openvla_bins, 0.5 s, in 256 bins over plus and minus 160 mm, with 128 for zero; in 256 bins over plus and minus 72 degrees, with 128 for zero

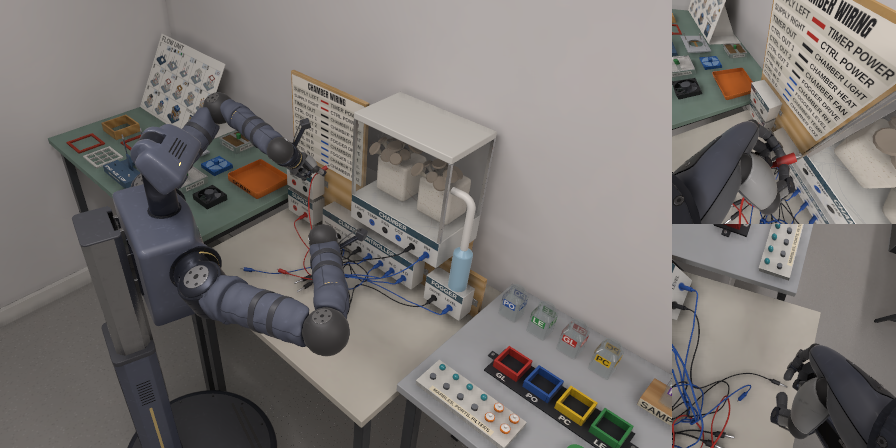R -6 174 1585, -14 24 96, 38 91 -17, 9, tips 18 30 106, 18 64 108, 7 43 74, -10 40 66, -22 39 60. L -35 -153 1777, 75 47 46, 36 29 -89, 0, tips 18 -36 105, 19 -57 107, 6 -45 63, -10 -43 56, -22 -42 51. Base. Camera 2133, 1 -79 -61

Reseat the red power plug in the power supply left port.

128 128 128 128 128 128 25 128 128 128 128 128 128 128 128 128 128 128 128 128 128 128 92 149 198 126 101 129 0 128 128 128 128 128 128 128 128 128 128 128 128 128 128 128 128 128 128
